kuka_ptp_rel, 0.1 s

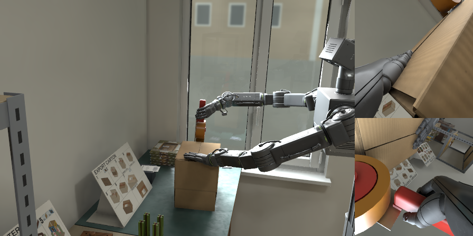R joints 68 59 -69 66 -51 34 39, 700 -397 1211, 92 -13 -37, 7 98 -18, 0, tips 13 26 105, 17 40 101, 5 29 90, -7 25 86, -16 31 81. L joints 61 2 -92 54 -4 -22 79, 646 -125 1019, 39 -27 -88, -73 49 -47, 26, tips 46 -87 62, 23 -123 79, 4 -129 86, -15 -122 82, -34 -103 71. Torso joints 924. Base. Camera 426 1460 1714, 20 -94 -26, -98 -21 2

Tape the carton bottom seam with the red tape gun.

R: PTP_REL {A1 0.47, A2 0.18, A3 -0.25, A4 0.34, A5 -0.35, A6 0.03, A7 0.66}
L: GRIP(26.7)
L: SET_middle({middle_x 0.0, middle_y -0.5, middle_z -1.0})
